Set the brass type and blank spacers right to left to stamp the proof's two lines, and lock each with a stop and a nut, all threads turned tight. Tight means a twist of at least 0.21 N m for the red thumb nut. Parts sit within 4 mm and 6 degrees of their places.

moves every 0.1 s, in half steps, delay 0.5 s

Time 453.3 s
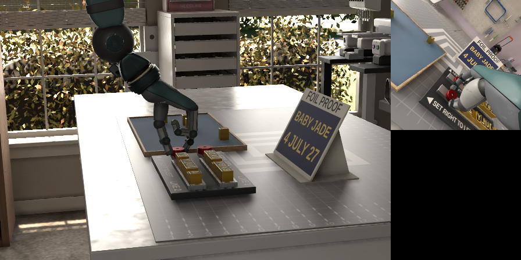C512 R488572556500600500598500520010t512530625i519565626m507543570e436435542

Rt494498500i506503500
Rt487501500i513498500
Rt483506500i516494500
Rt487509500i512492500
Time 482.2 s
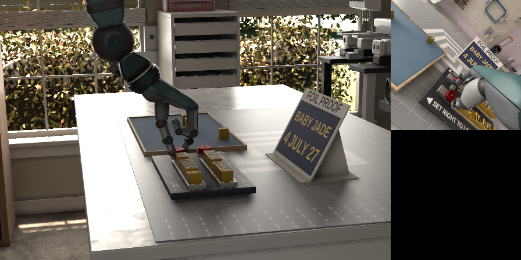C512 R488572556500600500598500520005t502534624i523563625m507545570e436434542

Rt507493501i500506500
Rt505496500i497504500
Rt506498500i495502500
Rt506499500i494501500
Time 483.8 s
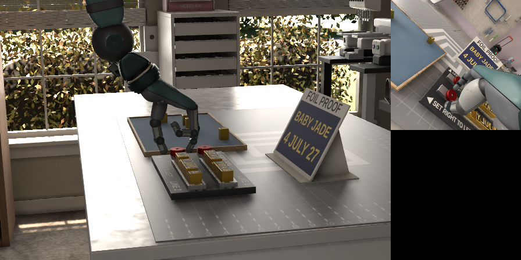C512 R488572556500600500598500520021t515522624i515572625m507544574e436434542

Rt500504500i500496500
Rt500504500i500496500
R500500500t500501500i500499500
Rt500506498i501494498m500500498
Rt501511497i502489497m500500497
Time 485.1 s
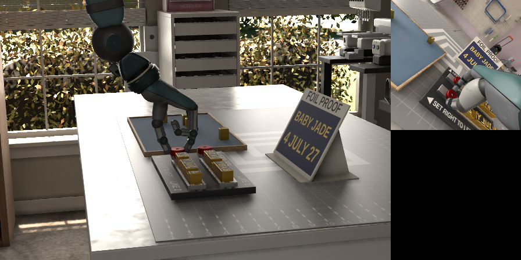C512 R488572556500600500598500520011t515529624i515566625m507544570e436434542

Rm500500497
hold
hold
Rm500501499
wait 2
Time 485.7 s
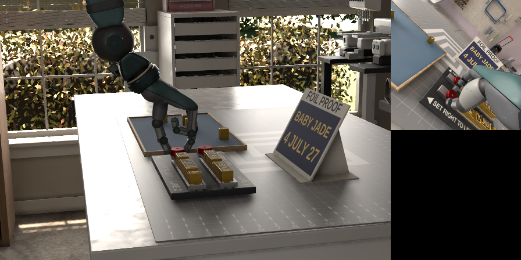C512 R488572556500600500598500520011t515529624i515566625m507544565e436434542

Rt501511497i502490497m500500501
Rt500498500i500502500m500499502
Rt499495500i500505500m500499503
Rt495496500i505504500m500500503
Rt488500500i511500500m500500503
Rt485505500i515495500
Rt487508500i512493500m500500502
Rt496509500i504491499
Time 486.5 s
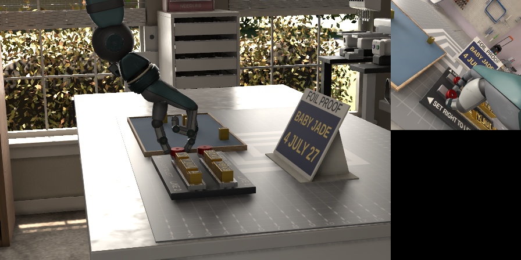C512 R488572556500600500598500520016t515526624i515570625m507544566e436434542

Rt505512499i496488498
Rt511514498i493486496m500500501
Rt512509499i494490497
Rt512508499
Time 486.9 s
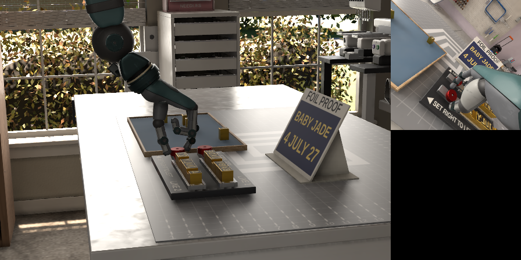C512 R488572556500600500598500520011t500529625i530566625m507544568e436434542

Rt512508499i494491497
Rt513509498i494491496
Rt514509497i493491496m500500501
Rt515510497
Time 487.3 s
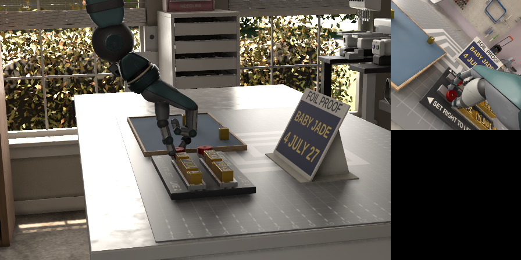C512 R488572556500600500598500520002t501535624i528560625m507544569e436434542

Rt514512496i494490496
Rt513513496i494489496
Rt513514496
Rt509499500i496502500
Rt507497500i498505500
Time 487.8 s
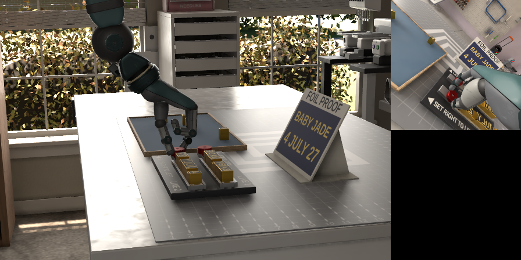C512 R487572557500600500598500520007t505531624i523562625m507544570e436434543

Rt507496500i499506500
Rt499497500i502503500
Rt491500500i508500500
Rt486504500i514496500
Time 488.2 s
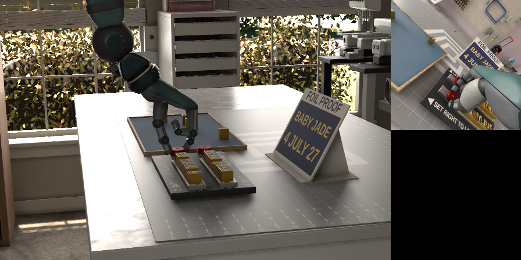C512 R488572557500600500598500520011t508529624i517565625m507544570e436434542

Rt486508500i514493500
Rt492508500i508492500
Rt501511500i499490499
Rt509514499i493487497
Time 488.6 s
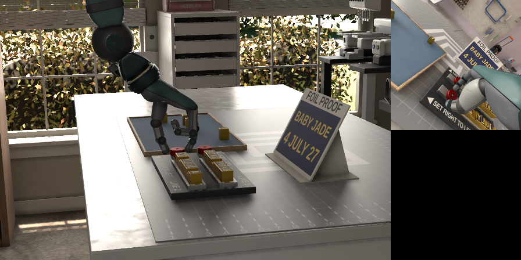C512 R488572556500600500598500520017t514525624i517571625m507544570e436434542

Rt511514498i493487496
Rt512508499i495491497
hold
Rt513508499i495491497
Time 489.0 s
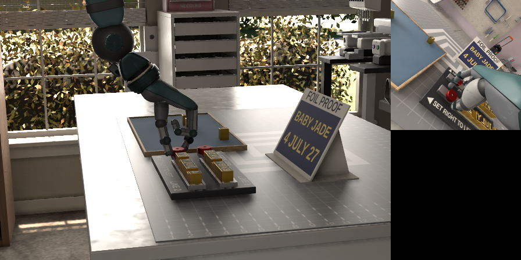C512 R488572556500600500598500520004t499534625i531561625m507544570e436434542

Ri495491496
Rt513509498i494491496
Rt514509498
Ri495491496
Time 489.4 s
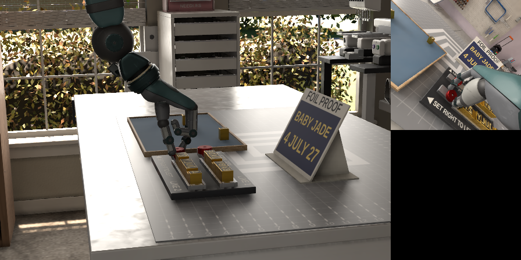C512 R488572556500600500598500520002t501535624i528560625m507544570e436434542

hold
Rt511512497i496490496
Rt506510497i497492497
Rt503501499i500501499
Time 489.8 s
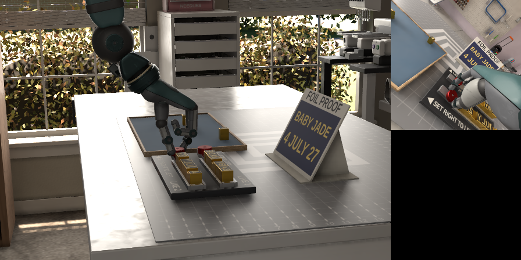C512 R488572557500600500598500520004t501534624i525561625m507544570e436434542

Rt501495500i502506500
Ri501506500
Rt504496500i497505500
Rt507497500i494504500
Rt508498500i492502500
Rt499500500i501500500
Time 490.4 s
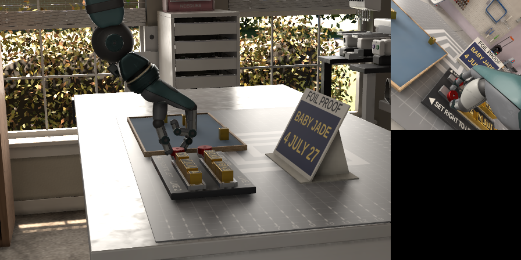C512 R487572557500600500598500520009t505530624i523564624m507544570e436434542

Rt499500500i500499500m500500502
Rt502498500i497499501m499500504
Rt505498500
Rt504497500i497501500
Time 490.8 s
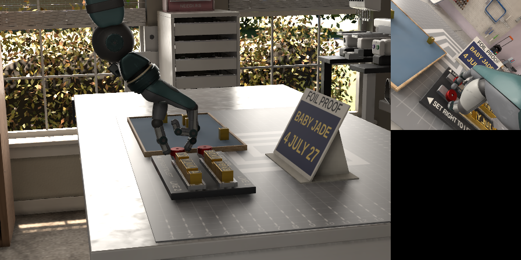C512 R488572556500600500598500520017t511526624i520571624m507544570e436434542

R500498500497498499500i499501500
R500494500496494500500i500501500
R501488502493488499500
R499486503490484497500
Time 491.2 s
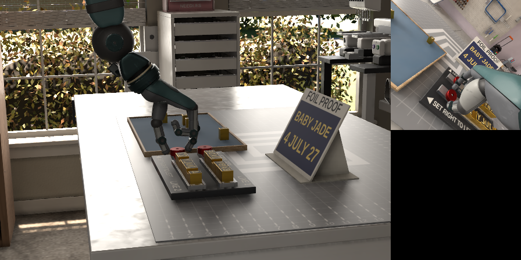C512 R488572556500600500598500520018t513524624i517571625m506544573e436434542

R499484503488484496500
R500486500490486497500
R500492500493490499500
hold
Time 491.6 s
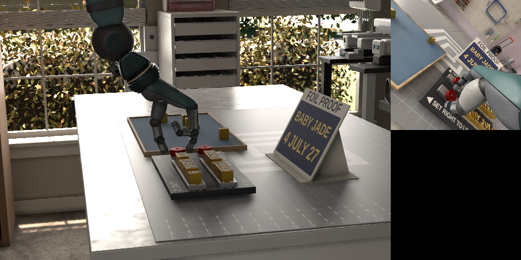C512 R488571556500600498597500523021t515522624i515572625m506544574e435433542

hold
hold
R500498500t500497501i500504501m500499503
Rt500487502i501515502m500500518
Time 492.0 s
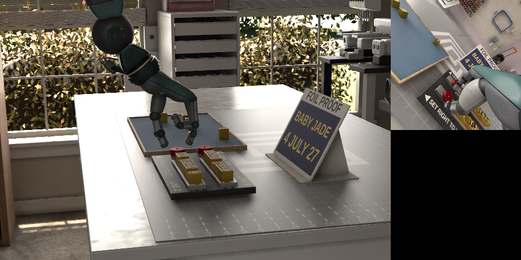C512 R488568556503599491594500533021t515522624i515572625m506544574e435431543

Rt500476501i503523501m499519540
Rt500471498i506525498m498551545
Rt500478497i506519497m501560530
Ri505511497m502537510
Ri503505499m502520500
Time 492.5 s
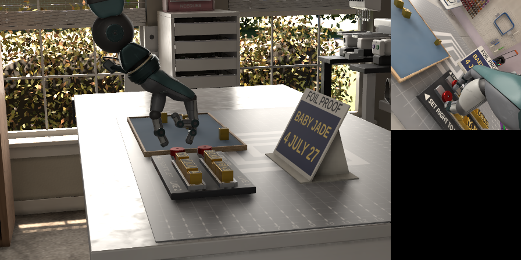C512 R488568556503599490594500535027t515518625i516577627m506542580e435430543

hold
R500500500499498498500t500504501i501494501m500495500
R499500503494490496500t500511501i500485501m500488500
R498502505490484496500t500515501i500486501m500488500
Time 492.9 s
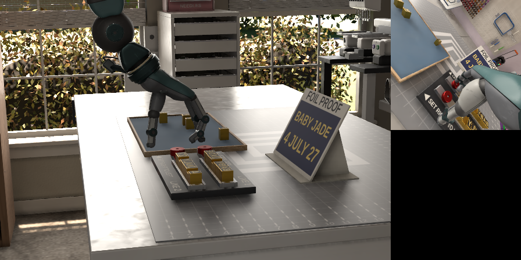C512 R488568556503599490594500535096t515489623i522604625m506599626e435430543

R496502506487480494500t500513500i500489500m500488500
R496502506486478493500t500511500i500489500m500488500
R497500503491486495500t500503500i500501500m500497500
Rt500512500i500496500m500496499
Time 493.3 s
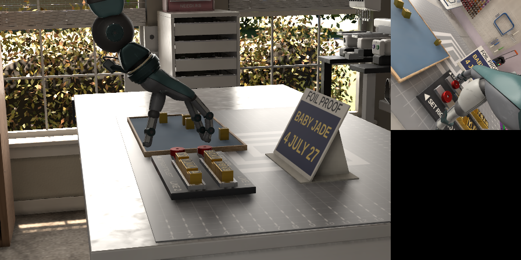C512 R488568556505599489593500536095t515490624i524601625m506600625e435431543

R500500500t500503500i500497500m500496500
Rt500507500i500492500m500490500
Rt500510500i500489500m500488501
Ri500489500m500489500
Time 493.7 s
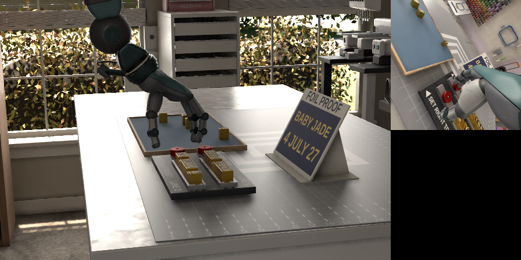C512 R488568557512597481587499549063t515507624i524585626m506585625e434431544

Rt500509500i500494500m500495500
Rt500503500i500495500m500497500
Rm500498500
Rt500508498i500493498m500495498
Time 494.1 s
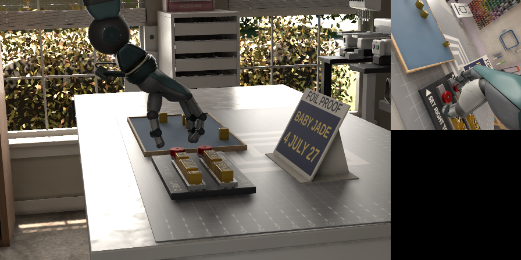C512 R488568557512597481587499549047t515515625i524579626m506576625e434431544

R500504500t500501500i500499500m500500499
R500508500m500501500
R500516500
R500522500
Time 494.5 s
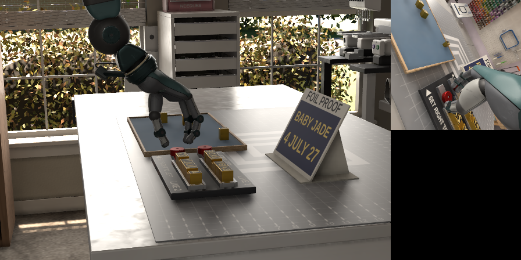C512 R488568557512597481587499549032t515523625i524571626m506570626e434431544

R500518500
R500510500
hold
hold
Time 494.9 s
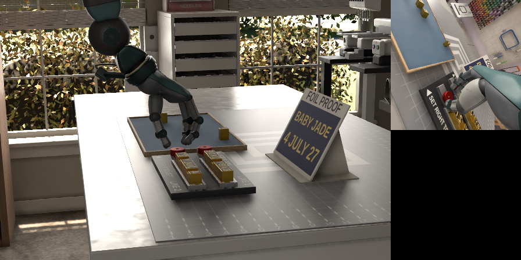C512 R488570557511597481587500549030t515525625i524569626m506569625e435433544

Rt500506500i500494500m500496501
hold
Rt500506500i500493500m500495500
Rt500500499i500498499m500494499
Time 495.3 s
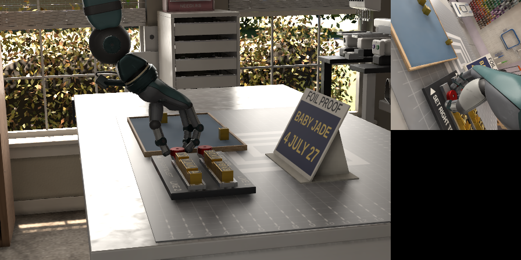C512 R488572557511597481587500549030t515524625i524569626m506569625e435435544

Rt500507498i500496499m500496498
Rt502524492i498489496m500489495
Rt504539483i497482493m499483491
Rt505544478i497479491m499481490
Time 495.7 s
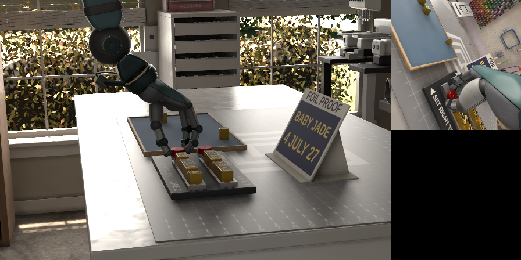C512 R488572557512597481587499549023t515527625i524564626m506565626e435435544

Rt505542479
hold
hold
Rt501541480m498481491
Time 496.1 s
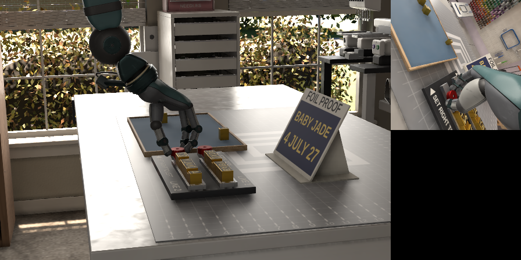C512 R488572557512597481587499549019t516529624i523563625m506564625e435435544

hold
hold
hold
hold
R499500507
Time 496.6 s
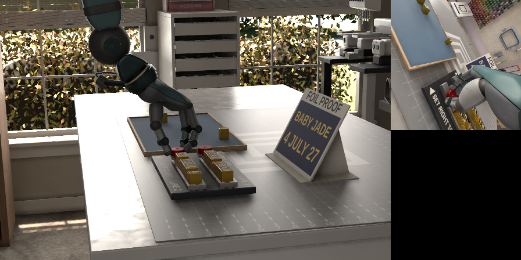C512 R488572557512597481587499549019t518530624i525563625m507563625e436435544

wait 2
R500500504504506505500
R500500504511516506500
R501500504514520507500t500541479
R501500502514520507500
R501498502513520506500
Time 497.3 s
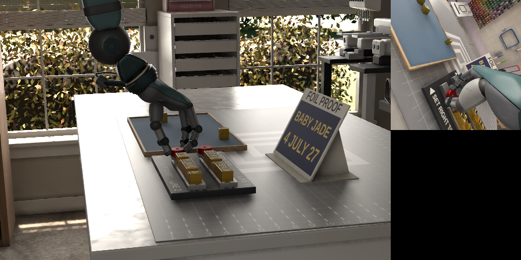C512 R488572557512597481587499549018t518529624i525563625m506563625e436435544

R501498502515520505500
R501498502515520505500
R501498502515520505500
R502500499514520503500t507541480i495484493m500479490
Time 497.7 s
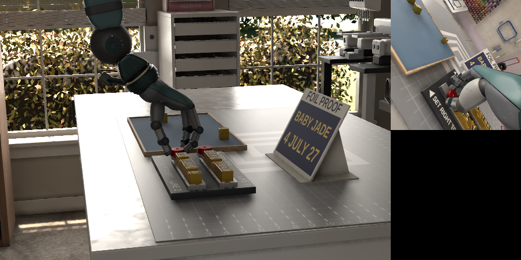C512 R488572557505599489593499537018t515530624i525562625m506564625e436435543

R501500497514520503500t508537483i496488495m500480491
R501500497514522503500t510541480i496486494m499478490
R500500496516522502500t511541480m497478490
R500500496515522500500t513540480
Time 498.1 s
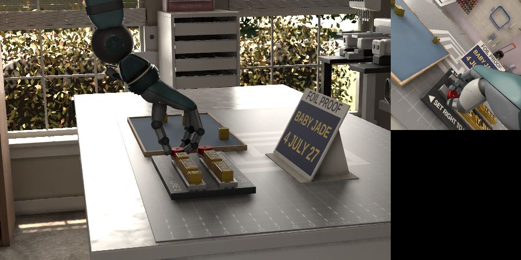C512 R487572557501600498597499524017t511530624i526558624m506565625e436435543

R500500496515520500500
R500500496515520500500
R500500496515520500500t516540480i495486494m495476489
R500500496511514500500
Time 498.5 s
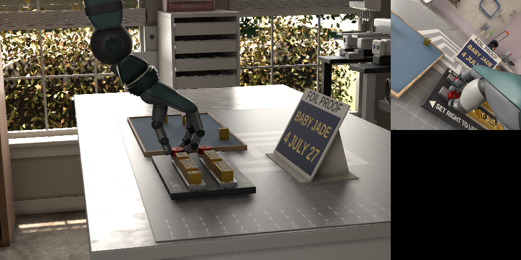C512 R488572557500599510600499507016t508531623i525558624m511566625e436436542

hold
hold
hold
Rt497523487i499486494m506480491
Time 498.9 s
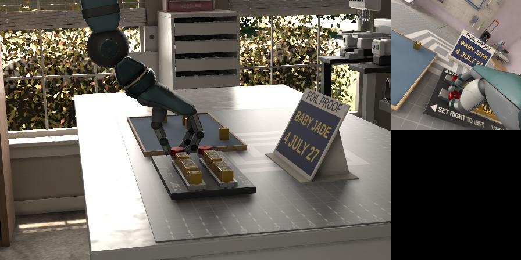C512 R488572558502598519600499494015t507531623i525557624m509567625e436436541

R496498500500500500500i499484493
R494498500i498482492m505483491
Rt496519489i496481492m503482491
Rt497519488i494480491m500481490
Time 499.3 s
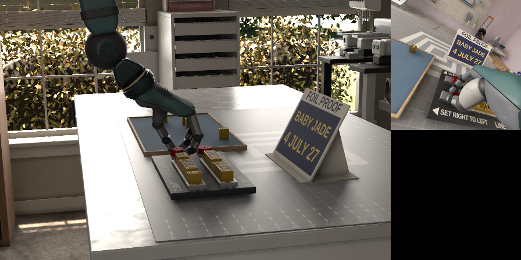C512 R489572558504597523599499490000t524551617i521556623m499560624e436436541

R488502503t498520488m495482491
Rt501519488i491482492
Rt502518489i493481492m497482491
hold
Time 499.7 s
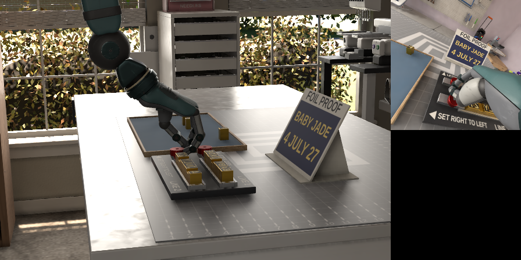C512 R490572557504597523599498489000t524552617i527557625m508558624e436437541

R488502498t502510493i496491496
Rt500497501i498500499m499490495
Rt497475508i500513502m500505499
Rt496463510i501523503m500512500
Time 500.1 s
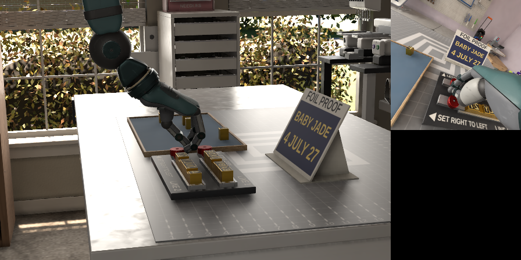C512 R490572558504597523599498490000t517561614i525547622m506557624e436437541

Rt497464510m501513501
Rt498468509i502515502
Rt499472507i499506501m500503501
Rt499472506i499502501
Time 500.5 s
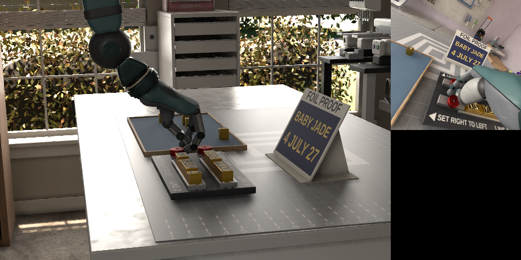C512 R490572558504597523599498490000t516558614i524549622m506558624e436436541

Rt499470505
Rt500468505i499499500
R485516500t500466504
R481516497t499466503
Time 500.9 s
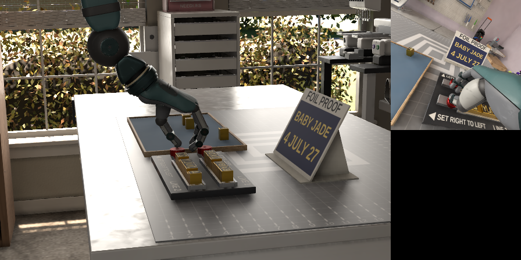C512 R490570558505597523599498489016t515540620i526570625m507570625e436435541

R478512494498500505500t499465503i499499500
R477502496498498505500t498464503
R482488499494494502500t497461498i499508500m500507500
R498456501493490499500t499493498i500516500m500516500
